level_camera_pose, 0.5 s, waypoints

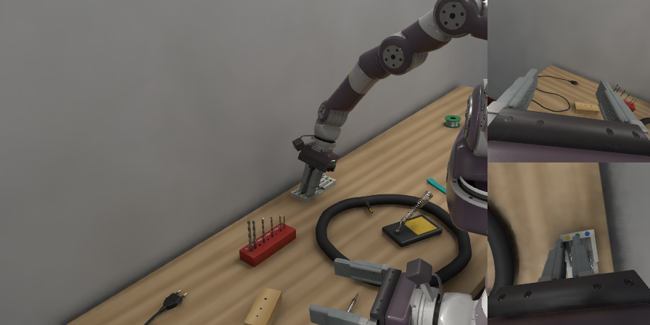R 129 764 1281, -32 93 -16, -68 -11 73, 15. L 95 545 616, -88 7 47, 47 -7 88, 94. Camera 796, -3 46 89, 100 7 0
R532691570468593484432489573015 L524636404412507547547493588094

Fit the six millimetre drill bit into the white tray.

R532687570468593484432489573055
